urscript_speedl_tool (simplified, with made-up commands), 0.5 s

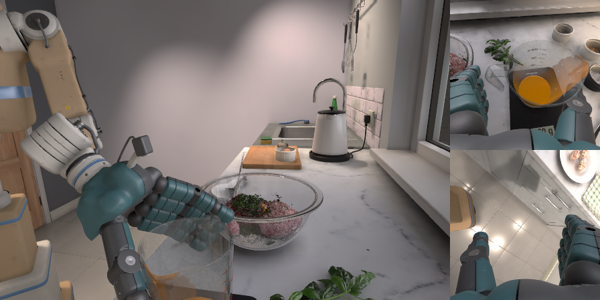R -674 144 90, 42 90 -11, 35 -28 -90, 156, tips 0 -96 181, 43 93 184, 14 93 184, -14 93 184, -43 93 184. L -70 245 342, 73 64 -26, -34 0 -94, 156, tips 0 104 176, 43 -100 179, 14 -100 179, -14 -100 179, -43 -100 179. Camera 351, -1 23 97, 100 4 0

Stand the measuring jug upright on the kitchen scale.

right: speedl(in_tool([0.000, 0.000, 0.000, 0.00, 0.00, 0.00]), a=5)
right: rq_move(0)
right: set_thumb([0.000, 0.000, 0.000])
right: set_index([0.000, 0.000, 0.000])
right: set_middle([0.000, 0.000, 0.000])
right: set_ring([0.000, 0.000, 0.000])
right: set_little([0.000, 0.000, 0.000])
left: speedl(in_tool([0.000, -0.001, 0.002, 0.00, 0.00, 0.00]), a=5)
left: rq_move(1)
left: set_thumb([0.000, 0.000, 0.000])
left: set_index([0.000, 0.000, 0.000])
left: set_middle([0.000, 0.000, 0.000])
left: set_ring([0.000, 0.000, 0.000])
left: set_little([0.000, 0.000, 0.000])
